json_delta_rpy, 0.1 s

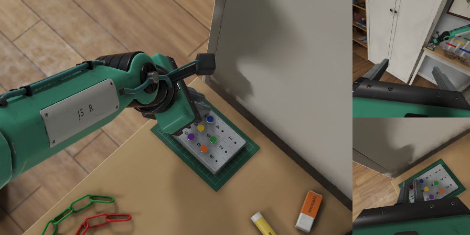R 483 -652 34, 54 -22 -82, -38 -92 -1, 12. L 455 74 154, 37 -92 -15, -91 -39 13, 110. Camera 154 -887 886, 31 26 -91, 70 -71 3

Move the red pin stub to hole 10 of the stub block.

{"right": {"grip": 0.24}}
